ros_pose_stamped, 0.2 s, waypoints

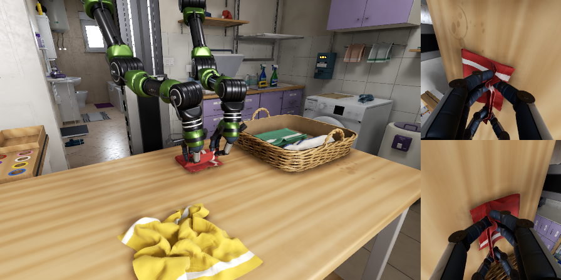R 573 -55 929, -48 14 -87, -88 0 48, 0, tips 0 -5 147, 12 7 147, -12 6 148. L 573 52 929, -47 -14 -87, 88 0 -48, 0, tips 0 7 146, 12 -5 147, -12 -4 148. Base. Camera 1190 -361 1263, -79 49 -36, 53 85 0
right_pose: {position: {x: 0.5732, y: -0.0548, z: 0.9285}, orientation: {x: 0.672, y: -0.695, z: -0.223, w: 0.126}}
right_gripper: {position: 0.0000}
right_thumb: {thumb_x: 0.0000, thumb_y: -0.0054, thumb_z: 0.1467}
right_index: {index_x: 0.0115, index_y: 0.0066, index_z: 0.1473}
right_middle: {middle_x: -0.0115, middle_y: 0.0063, middle_z: 0.1478}
left_pose: {position: {x: 0.5734, y: 0.0516, z: 0.9294}, orientation: {x: -0.672, y: -0.695, z: 0.220, w: 0.127}}
left_gripper: {position: 0.0000}
left_thumb: {thumb_x: 0.0000, thumb_y: 0.0066, thumb_z: 0.1463}
left_index: {index_x: 0.0115, index_y: -0.0046, index_z: 0.1467}
left_middle: {middle_x: -0.0115, middle_y: -0.0040, middle_z: 0.1482}
base: {forward: 0.0000, left: 0.0000, turn_left: 0.000}

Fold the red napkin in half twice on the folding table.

right_pose: {position: {x: 0.5782, y: -0.0553, z: 0.9185}, orientation: {x: 0.670, y: -0.694, z: -0.228, w: 0.131}}
right_thumb: {thumb_x: 0.0000, thumb_y: 0.0131, thumb_z: 0.1370}
right_index: {index_x: 0.0115, index_y: -0.0064, index_z: 0.1412}
right_middle: {middle_x: -0.0115, middle_y: -0.0093, middle_z: 0.1403}
left_pose: {position: {x: 0.5782, y: 0.0524, z: 0.9194}, orientation: {x: -0.671, y: -0.694, z: 0.225, w: 0.131}}
left_thumb: {thumb_x: 0.0000, thumb_y: -0.0114, thumb_z: 0.1369}
left_index: {index_x: 0.0115, index_y: 0.0073, index_z: 0.1408}
left_middle: {middle_x: -0.0115, middle_y: 0.0120, middle_z: 0.1403}
